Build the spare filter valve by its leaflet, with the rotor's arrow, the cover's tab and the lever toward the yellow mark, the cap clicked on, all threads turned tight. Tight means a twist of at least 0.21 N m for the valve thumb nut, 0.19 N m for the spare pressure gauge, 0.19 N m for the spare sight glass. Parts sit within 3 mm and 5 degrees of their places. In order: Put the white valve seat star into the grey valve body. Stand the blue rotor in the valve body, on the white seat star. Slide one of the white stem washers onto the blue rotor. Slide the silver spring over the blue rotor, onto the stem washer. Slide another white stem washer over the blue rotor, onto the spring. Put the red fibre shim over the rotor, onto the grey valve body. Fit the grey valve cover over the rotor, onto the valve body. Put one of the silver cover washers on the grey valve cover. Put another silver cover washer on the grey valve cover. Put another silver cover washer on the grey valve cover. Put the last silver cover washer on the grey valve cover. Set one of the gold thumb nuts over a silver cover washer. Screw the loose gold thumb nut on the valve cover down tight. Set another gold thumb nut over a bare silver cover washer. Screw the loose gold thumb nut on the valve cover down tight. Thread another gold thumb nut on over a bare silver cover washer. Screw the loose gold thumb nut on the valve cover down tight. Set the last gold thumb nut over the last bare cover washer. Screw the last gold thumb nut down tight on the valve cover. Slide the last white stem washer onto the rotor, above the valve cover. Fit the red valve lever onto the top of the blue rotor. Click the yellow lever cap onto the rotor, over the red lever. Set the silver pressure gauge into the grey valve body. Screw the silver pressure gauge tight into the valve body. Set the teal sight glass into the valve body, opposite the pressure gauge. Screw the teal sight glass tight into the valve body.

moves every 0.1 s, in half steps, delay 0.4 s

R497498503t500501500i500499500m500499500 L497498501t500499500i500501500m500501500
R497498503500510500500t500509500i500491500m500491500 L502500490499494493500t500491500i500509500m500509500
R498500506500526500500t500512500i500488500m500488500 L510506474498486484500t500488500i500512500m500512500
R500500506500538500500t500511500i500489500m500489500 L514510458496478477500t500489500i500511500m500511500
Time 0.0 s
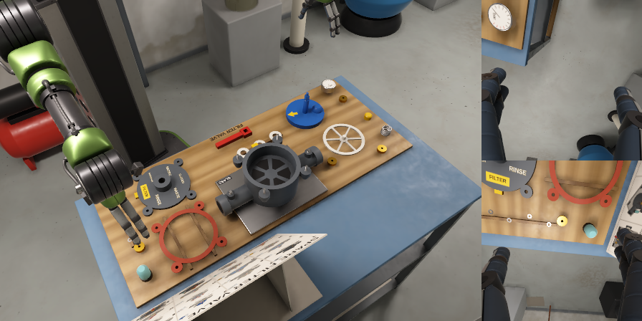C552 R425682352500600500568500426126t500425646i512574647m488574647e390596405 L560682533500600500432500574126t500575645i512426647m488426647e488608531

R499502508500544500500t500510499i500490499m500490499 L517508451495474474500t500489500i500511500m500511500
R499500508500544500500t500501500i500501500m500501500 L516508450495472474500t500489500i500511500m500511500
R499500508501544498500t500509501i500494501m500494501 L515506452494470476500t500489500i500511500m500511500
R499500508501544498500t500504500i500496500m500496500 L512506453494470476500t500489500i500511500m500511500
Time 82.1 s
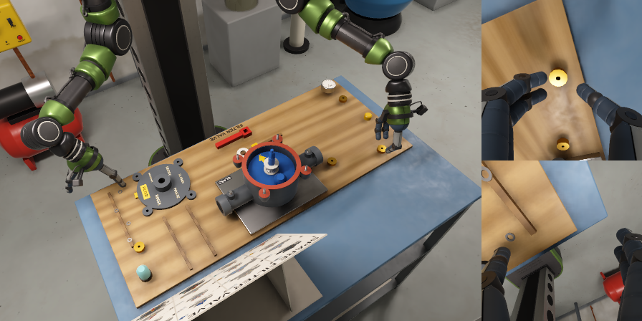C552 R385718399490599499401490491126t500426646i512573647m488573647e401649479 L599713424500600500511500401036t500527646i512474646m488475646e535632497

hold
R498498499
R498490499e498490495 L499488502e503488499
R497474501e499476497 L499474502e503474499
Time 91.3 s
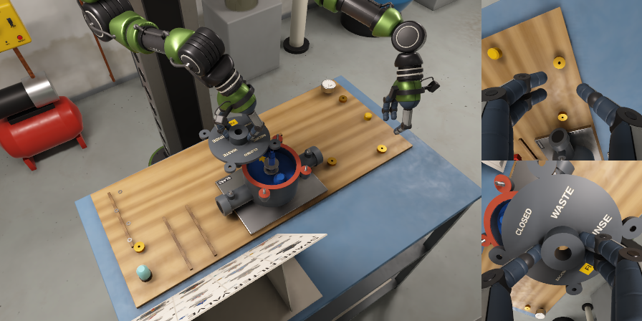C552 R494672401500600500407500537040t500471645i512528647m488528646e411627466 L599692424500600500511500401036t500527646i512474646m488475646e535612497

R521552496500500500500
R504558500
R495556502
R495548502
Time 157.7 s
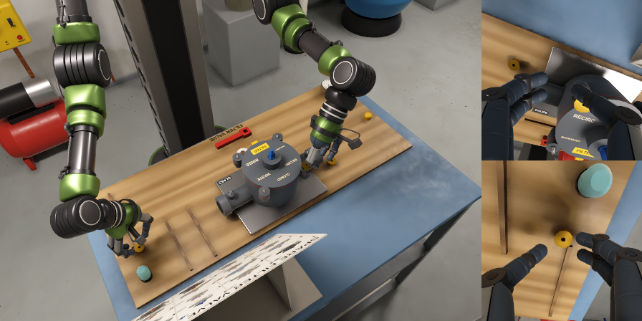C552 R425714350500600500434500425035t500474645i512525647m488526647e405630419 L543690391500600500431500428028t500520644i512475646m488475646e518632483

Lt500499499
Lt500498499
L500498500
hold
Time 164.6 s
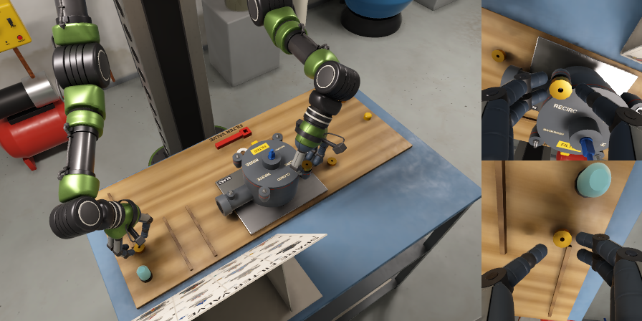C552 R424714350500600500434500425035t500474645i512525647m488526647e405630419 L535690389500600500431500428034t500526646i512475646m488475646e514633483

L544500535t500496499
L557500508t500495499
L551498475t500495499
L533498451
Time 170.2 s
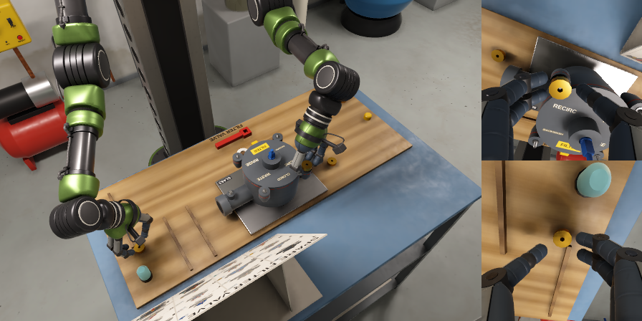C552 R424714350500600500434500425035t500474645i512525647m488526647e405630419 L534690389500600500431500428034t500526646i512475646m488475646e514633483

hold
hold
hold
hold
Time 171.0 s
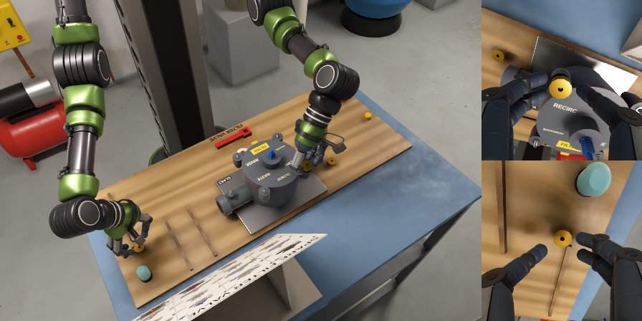C552 R424714350500600500434500425035t500474645i512525647m488526647e405630420 L534690390500600500431500428034t500526646i512475646m488475646e514633483

L501498503498408499500t500494498i500505499m500505499
L499498502498408499500t500500501i500500501m500500501
L500498500498414499500t500496500i500503500m500502500
L499500502498440499500t500492498i500506499m500505499
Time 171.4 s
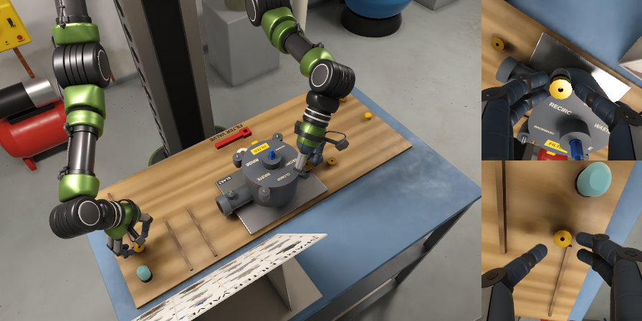C552 R424714350500600500434500425035t500474645i512525647m488526647e405630420 L535690389500600500450500413030t500523645i512476646m488476646e513635485

Lt500488496i500510497m500509497
Lt500504502i500499501m500500501
L500500504t500506502
Lt500507502i500496501m500497501
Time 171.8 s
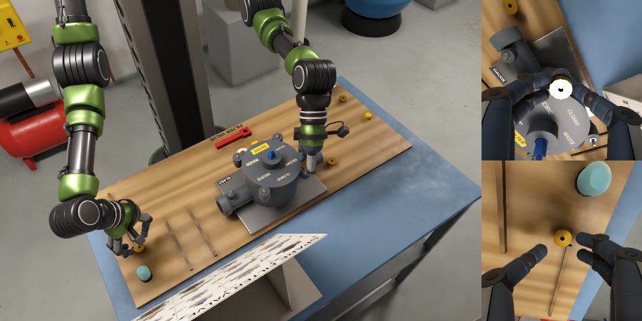C552 R424714351500600500434500425035t500474645i512525647m488526647e405630420 L535690389500600500504500400025t500520645i512478646m488478646e509638490

Lt500497501i500503501m500503501
Lt500495500i500505500m500505500
Lt500494500
Lt500496499i500506499m500501499
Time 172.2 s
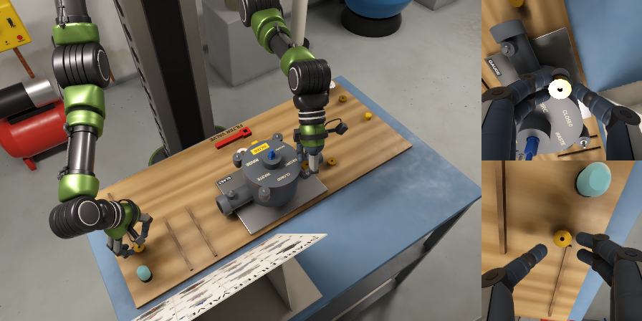C552 R424714350500600500434500425035t500474645i512525647m488526647e405630419 L535691389501600500511500401025t500522645i512480647m488479647e508638490

Lt500494497i500505498m500505498
Lt500483493i500512495m500514495
Lt500475488i500519492m500521492
Lt500480491i500515494m500516494
L501498503500506500500t500479491i500516494m500517494
L499498504500542500500t500477489i500518493m500519493
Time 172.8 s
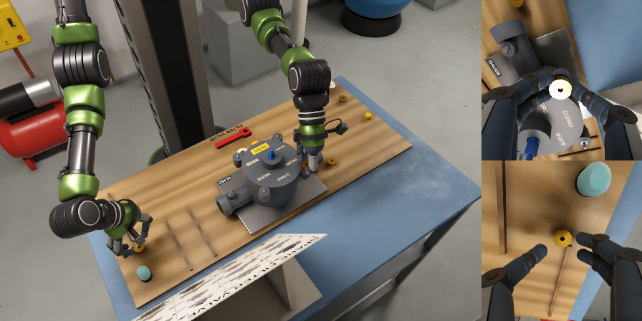C552 R424714350500600500434500425035t500474645i512525647m488526647e405630419 L535691389501600500511500401019t500519646i512483647m488481647e508638490

L499498504500582500500t500474487i500520491m500521491
L499498504500608500500t500473486i500521491m500521491
L499498504499618502500
L500496504499620502500
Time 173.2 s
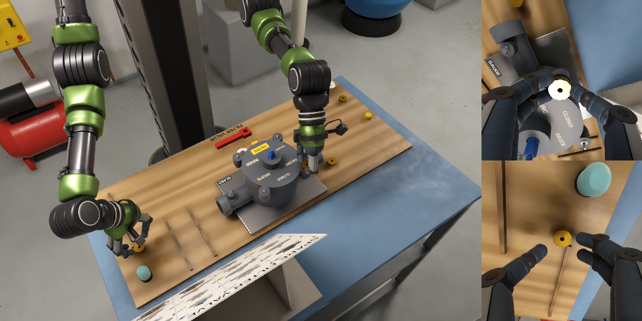C552 R424714350500600500434500425035t500474645i512525647m488526647e405630420 L535691389501600500511500401016t500517645i512484646m488483646e508638490

L500496504499622502500
L500498504499622502500
L500498504499622502500
L500496504499622502500
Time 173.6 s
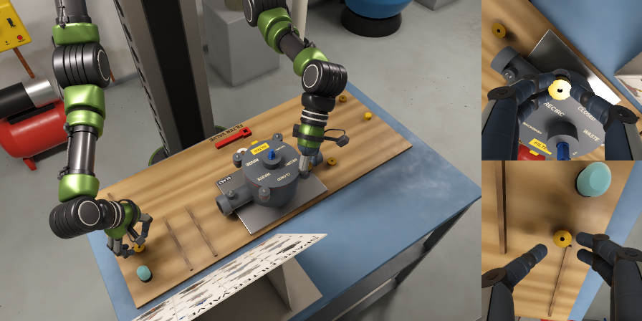C552 R424714350500600500434500425035t500474645i512525647m488526647e405630420 L534691389501600500454501411016t500517645i512484646m488483646e512635487

L500496504501614503500
L500496504501580503500
hold
L500496504500514500500
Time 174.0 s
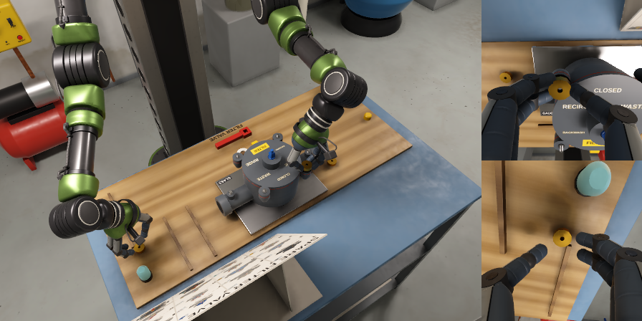C552 R424714351500600500434500425035t500474645i512525647m488526647e405630420 L534691390501600499406501467016t500517645i512484646m488483646e518627476

hold
hold
hold
hold
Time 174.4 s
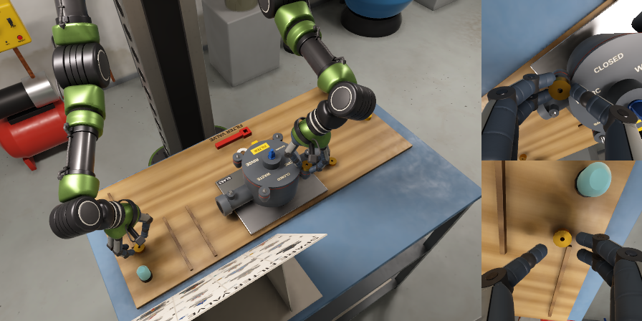C552 R424714350500600500434500425035t500474645i512525647m488526647e405630420 L534691390499600499402500518016t500517645i512484646m488483646e521617466

Lt500486494i500511496m500512496
L501494503t500501500i500500501m500501500
Lt500501500i500499500m500499500
L500496504500494500500t500502500i500497500m500497500
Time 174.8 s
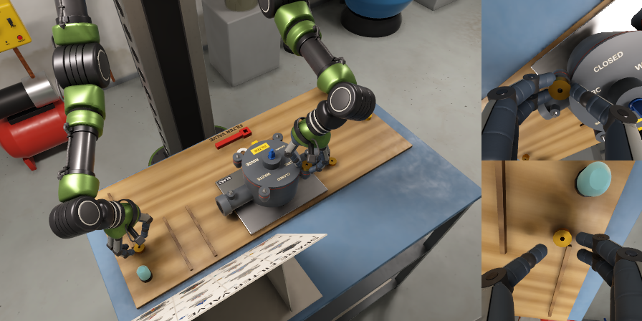C552 R424714350500600500434500425035t500474645i512525647m488526647e405630420 L534691390500600499402500519016t500517645i512484646m488483646e521617466

L500498504500458500500t500502499i500496499m500497499
L500498504500414500500t500504500i500494500m500496500
L501498503500384500500t500504500
L500498504499376502500
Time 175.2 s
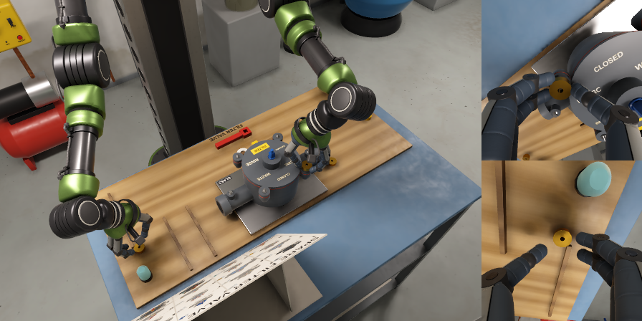C552 R424714350500600500434500425035t500474645i512525647m488526647e405630420 L534691390500600499402500520020t500519645i512483647m488481647e521617466

L499498504497374501500
L499498502497380501500i500501500m500501500
L497498501498418499500t500497499i500503499m500503499
L499500502498460499500t500498501i500501500m500502500
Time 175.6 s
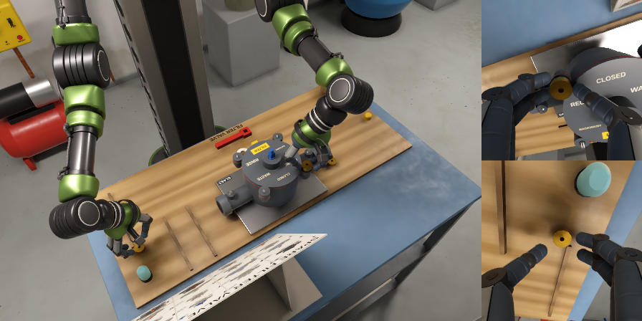C552 R424714350500600500434500425035t500474645i512525647m488526647e405630420 L535691389501600500403501477028t500523645i512478646m488477647e519625474

Lt500497499i500503499m500503499
Lt500500501i500500501m500500501
hold
Lt500498501i500503501m500503501
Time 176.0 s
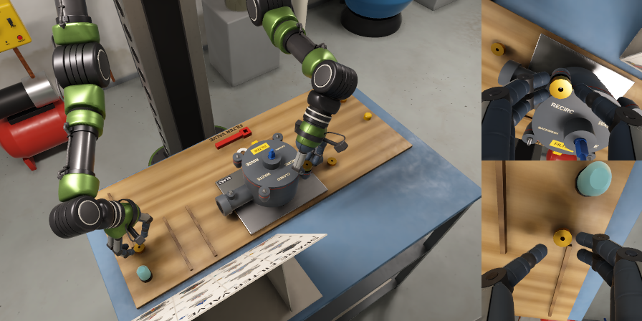C552 R424714351500600500434500425035t500474645i512525647m488526647e405630420 L534690389500600500442500419029t500524645i512478646m488477647e513634485

Lt500495500i500505500m500506500
Lt500495500i500506500m500506500
Lt500499500i500501500m500507500
Lt500494498i500505498m500505498
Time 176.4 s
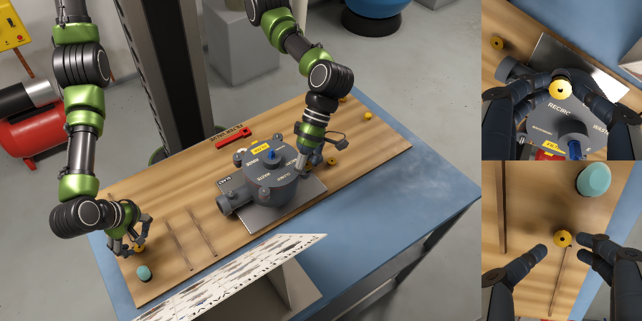C552 R424714350500600500434500425035t500474645i512525647m488526647e405630419 L535691389500600500446500416026t500522645i512479647m488479647e513635486

Lt500484493i500514495m500513495
Lt500475488i500520492m500519491
Lt500480491i500516494m500515494
L499498502500506500500t500479491i500517493m500517493
L501498503500544500500t500477489i500519492m500519492
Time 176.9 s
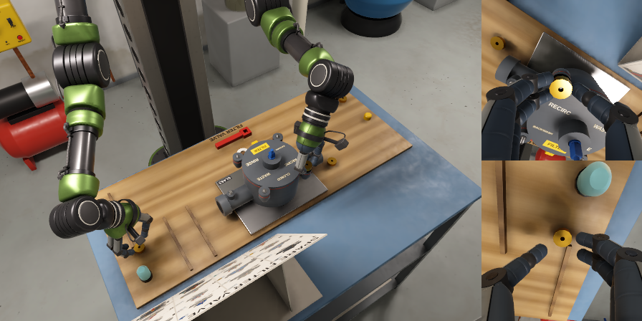C552 R424714351500600500434500425035t500474645i512525647m488526647e405630420 L535691390501600500446500416020t500520646i512482647m488483648e513635486

L500498504500586500500t500474488i500521491m500521491
L500498504500616500500t500474486i500522490m500522490
L501496503499618502500t500474487m500520491
L502496501499584504500m500518491
hold
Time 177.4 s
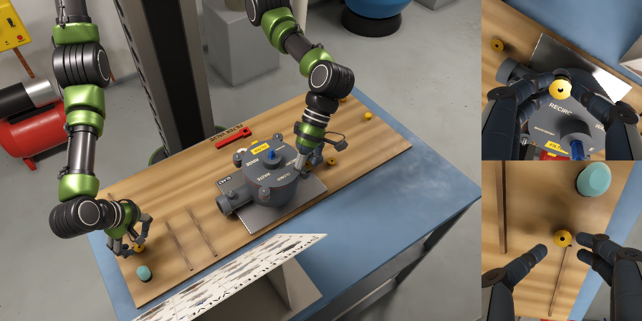C552 R424714351500600500434500425035t500474645i512525647m488526647e405630420 L534691389501600500439501421016t500517645i512484646m488485647e513634485

L504496495497514501500i500526489m500514493
L502496494
hold
Lt500481491i500520492m500510496
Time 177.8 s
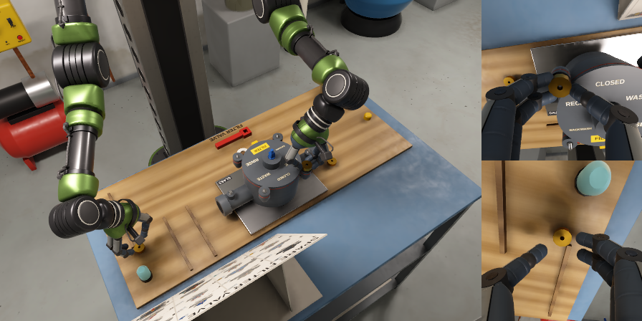C552 R424714351500600500434500425035t500474645i512525647m488526647e405630419 L534691391500600500403500474014t500516644i512482647m488489645e518626475

L502494494t500493498i500507498m500503499
Lt500501500i500499500m500499500
L502494494t500502500i500498500m500498500
L502492494t500503500i500497500m500497500
L502478494t500504500i500497500m500496500
L502462494t500508500i500495499m500488500
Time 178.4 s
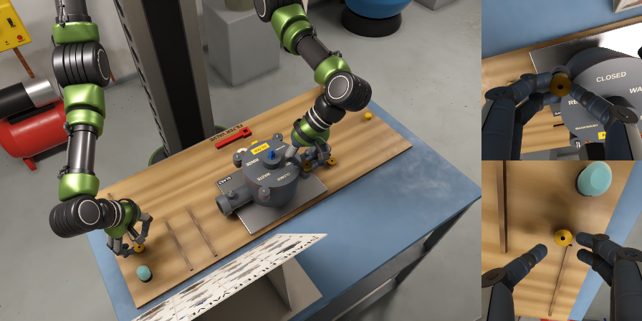C552 R424714351500600500434500425035t500474645i512525647m488526647e405630419 L534691391500600500402500480016t500517645i512480647m488489646e519625474

L501454496t500506501i500497500m500488500
L499460504t500503501m500491500
L498474506m500497500
hold
L500496504m500501501
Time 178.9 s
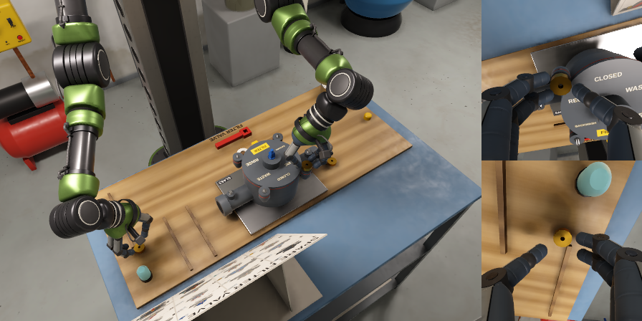C552 R424714350500600500434500425035t500474645i512525647m488526647e405630419 L534688390500600499402500480026t500523645i512477647m488482646e519625474

hold
hold
hold
L501528503503500499500t500499500i500501500m500501500
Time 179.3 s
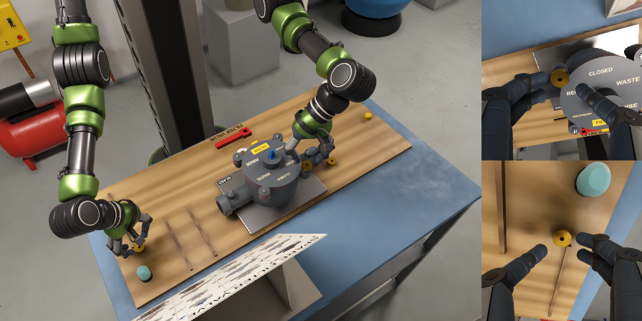C552 R424714350500600500434500425035t500474645i512525647m488526647e405630420 L534683390500600499402500480034t500526646i512475647m488475646e519625474

L501554503503494499500i500502500
L501550503503462499500m500501500
L501524503500428500500
L501504503498404499500
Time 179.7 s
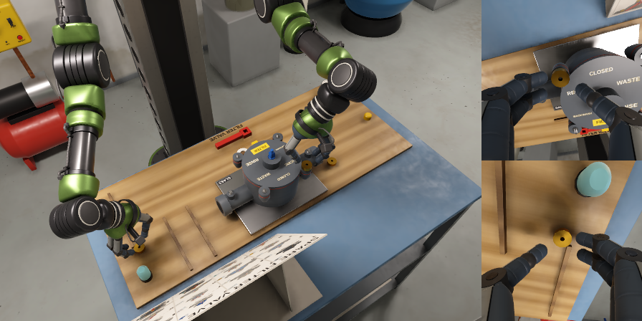C552 R424714350500600500434500425035t500474645i512525647m488526647e405630420 L534683390500600499402500480033t500526646i512475647m488475647e519625474

L500498504498394499500
L500498504498392499500
L501498503497400501500i500501500m500501500
L500498500497432501500t500496499i500503499m500504499
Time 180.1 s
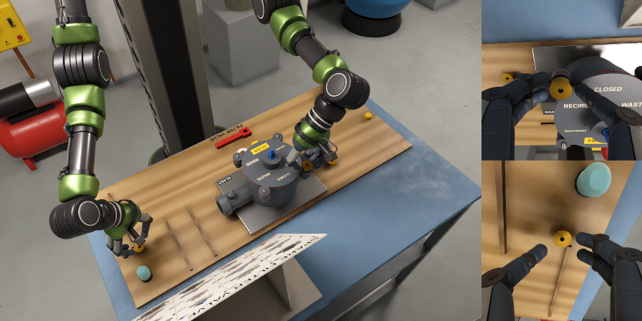C552 R424714350500600500434500425035t500474645i512525647m488526647e405630420 L535691389500600501411501454031t500525645i512477647m488476647e518627476

L500500500498466499500t500498500i500502500m500502500
Lt500496499i500503499m500503499
Lt500500501i500500501m500500501
Li500499500m500499500
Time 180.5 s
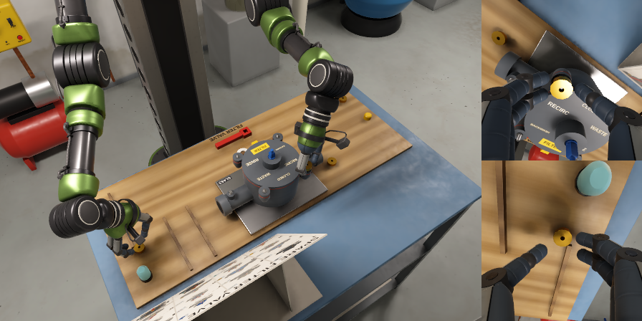C552 R424714351500600500434500425035t500474645i512525647m488526647e405630420 L535690390500600501457501410031t500525645i512477647m488477647e513635486

Lt500497500i500503500m500504500
Lt500495500i500505500m500506500
Lt500494500
Lt500499500i500505500m500500499
Lt500501500i500502500
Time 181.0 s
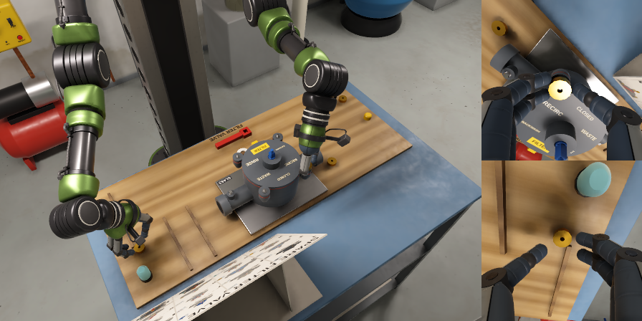C552 R424714350500600500434500425035t500474645i512525647m488526647e405630419 L535691389500600501465501406026t500522646i512479647m488478647e511636487

Lt500489495i500508497m500510496
Lt500478490i500515494m500518494
Li500515494
L500498504500506500500
L500498504500538500500t500479491i500515494m500518494
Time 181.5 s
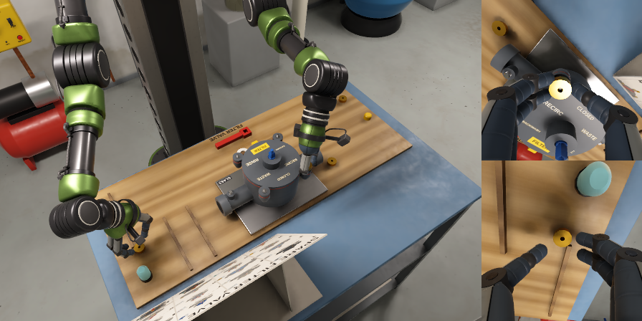C552 R424714351500600500434500425035t500474645i512525647m488526647e405630419 L535691389500600501465501406021t500520646i512483647m488480646e511636487

L499498504500574500500t500477489i500517493m500520493
L499498504500598500500t500474487i500519491m500522491
L498498506499606502500t500473486i500520491m500522491
L496498509501610503500i500515493m500524490
L499498508499604502500
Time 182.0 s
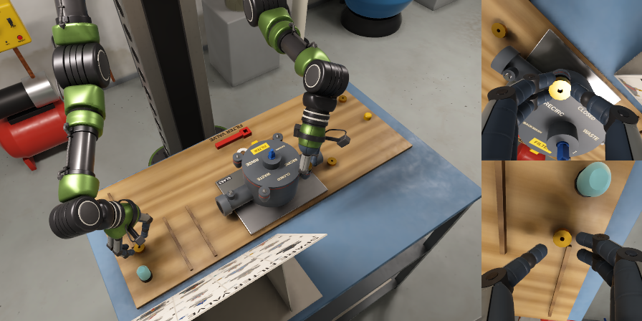C552 R424714350500600500434500425035t500474645i512525647m488526647e405630420 L535691389500600501458501409017t500517645i512484646m488482646e512636487

L500498504499572502500i500518492m500521491
L501498503499536502500i500521492m500519492
hold
hold
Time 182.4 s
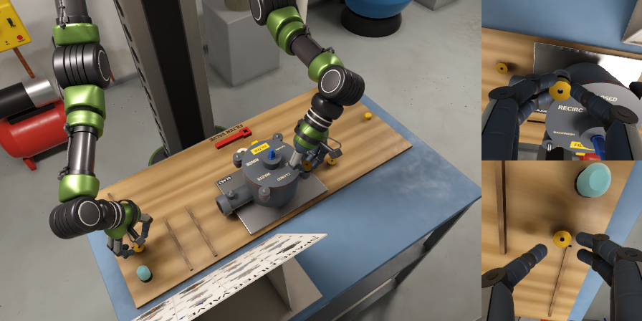C552 R424714350500600500434500425035t500474645i512525647m488526647e405630420 L534691389501600501413501450015t500517644i512486645m488484646e517629478

Li500523491
L504498501500504500500t500479491i500517493m500514494
L504496501t500493497i500506498m500505498
Lt500501500i500499500m500499500
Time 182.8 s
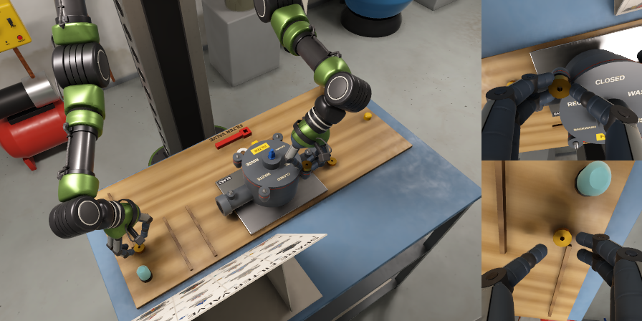C552 R424714351500600500434500425035t500474645i512525647m488526647e405630420 L534691390500600500402500478016t500517644i512483646m488485646e519625474

Lt500502500i500498500m500498500
L502494501t500502500i500497500m500496500
L501480503t500503500i500496500m500497500
L499464502t500505500i500495501m500493500
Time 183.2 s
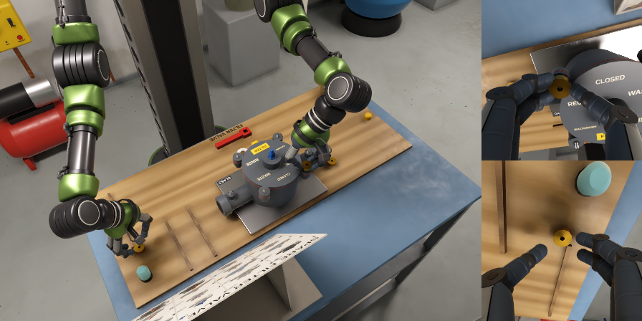C552 R424714351500600500434500425035t500474645i512525647m488526647e405630419 L534691390500600501402501479017t500518645i512483646m488485646e519624473

L499458504t500506500i500495500
L499462504t500503500i500497500m500496500
L500474504i500498500
hold
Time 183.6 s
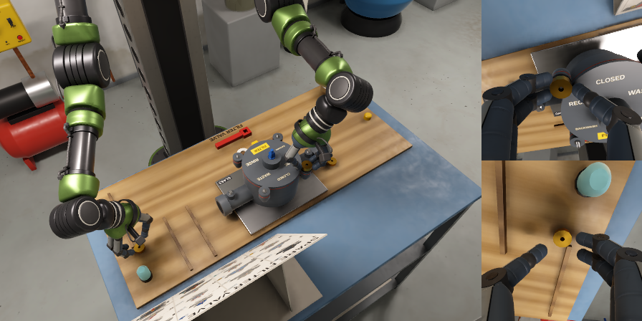C552 R424714350500600500434500425035t500474645i512525647m488526647e405630419 L535690390500600500402500480024t500522645i512480646m488481646e519624473

hold
hold
R501512503
R501528503
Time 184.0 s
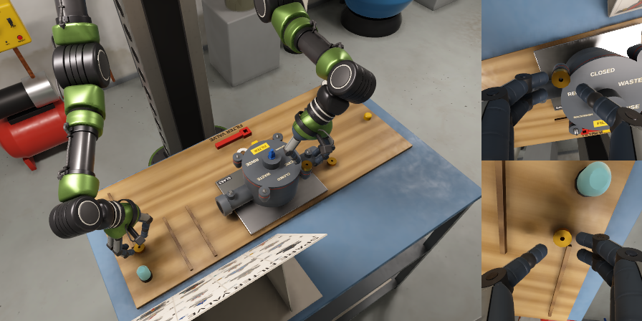C552 R424714351500600500434500425035t500474645i512525647m488526647e405630420 L534683390501600500402501480034t500526645i512476646m488475647e519625474

R501536503
R501534503t500503500i500496500m500496500
R500522504t500504500i500495500m500495500
R500510504i500495500m500495500
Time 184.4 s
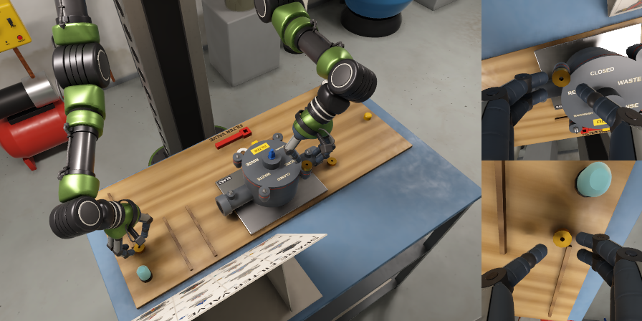C552 R424714350500600500434500425035t500474645i512525647m488526647e405630419 L534683390500600500402500480034t500526645i512475646m488475647e519625474

Rt500504500i500495500m500495500
Rt500504500i500495500m500495500
Rt500504501i500495500m500495500
Rt500504501i500498500m500495500
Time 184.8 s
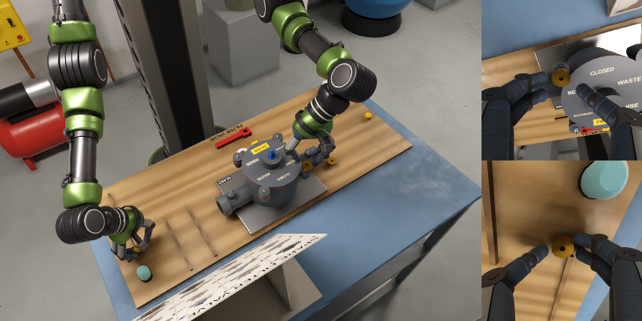C552 R424721350500600500434500425030t500476645i512523647m488523647e406626415 L534683390500600500402501480034t500526645i512475646m488475647e519625474

Rt500499500i500500499m500495500
Rt500502499i500498499m500499499
Rt500506497i500494498m500496498
R505494504500498500500t500511496i500492498m500494497 L502498505500498500500t500501500i500499500m500499500
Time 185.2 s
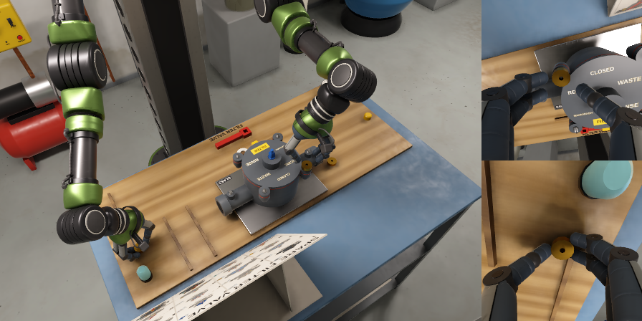C552 R424722350500600500434500425021t500480645i512518647m488518647e406626415 L534683390500600500402500480034t500526645i512475646m488475647e519625474

R522476509500496500500t500512496i500491497m500492497 L514500519500486500500
R545454516500492500500m500492497 L528502533500470500500
R574444525500488500500i500491497 L537506541500460500500i500499500m500499500
R593442531500486500500 L540506544499458502500
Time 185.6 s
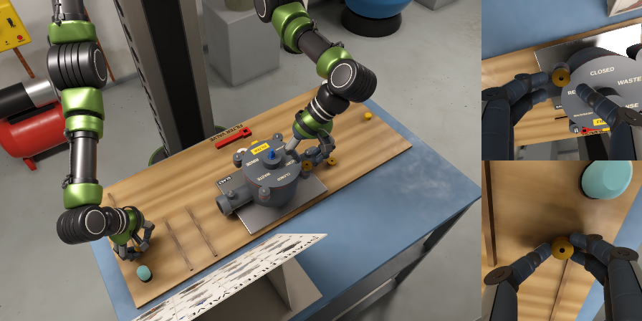C552 R424722350500600500434500425020t500480645i512518646m488517647e406626415 L534683390500600500402500480034t500526645i512475646m488475647e519625474

R607444534500484500500 L539510542500458500500
R609446535500484500500 L537512541498458499500
R610446533500484500500 L535514538498458499500
R610446533501486498500 L534516539500456500500
